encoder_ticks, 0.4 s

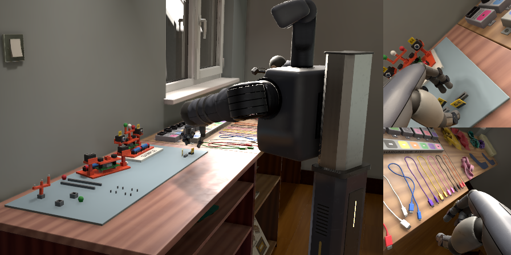R joints 64 66 -45 93 47 -92 49, 572 -499 210, -4 -8 -100, 81 -59 1, 13, tips 15 27 124, 15 66 126, 7 44 74, -10 40 66, -22 39 60. L joints 74 -9 -86 56 28 -84 88, 656 -89 59, 13 5 -99, -94 -32 -14, 40, tips 15 -19 124, 24 -74 125, 6 -74 125, -10 -40 66, -22 -39 60. Torso joints 609. Base. Camera -817 1217 551, 73 -65 -21, -66 -75 2
2776,2798,1534,3107,2578,1005,2601,13,15,27,124,15,66,126,7,44,74,-10,40,66,-22,39,60,2892,1947,1068,2689,2372,1095,3050,40,15,-19,124,24,-74,125,6,-74,125,-10,-40,66,-22,-39,60,609,0,0,2048

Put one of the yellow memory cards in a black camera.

2776,2798,1534,3107,2578,1005,2601,12,15,27,124,15,66,126,6,44,74,-10,40,66,-21,39,60,2887,1945,1067,2682,2367,1102,3053,28,15,-29,124,24,-65,125,6,-65,125,-10,-40,66,-21,-39,60,609,0,0,2048
